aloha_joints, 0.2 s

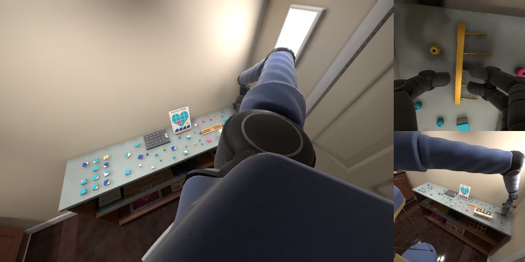R joints 92 88 -147 52 -42 30 -82, 278 -1130 31, -1 0 -100, -86 51 1, 28, tips 0 -26 159, 15 24 160, -15 24 160. Torso joints 915. Base. Head -58 48. Camera 93 -81 878, 35 -57 -75, -85 -52 0
[1.607, 1.540, -2.563, 0.909, -0.737, 0.521, -1.425, 0.18, 0.000, -0.026, 0.159, 0.015, 0.024, 0.160, -0.015, 0.024, 0.160, 0.915, 0.000, 0.000, 0.000, -1.021, 0.837]

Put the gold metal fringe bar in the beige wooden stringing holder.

[1.507, 1.501, -2.572, 0.890, -0.622, 0.572, -1.341, 0.18, 0.000, -0.026, 0.158, 0.015, 0.025, 0.160, -0.015, 0.025, 0.160, 0.915, 0.000, 0.000, 0.000, -1.020, 0.837]
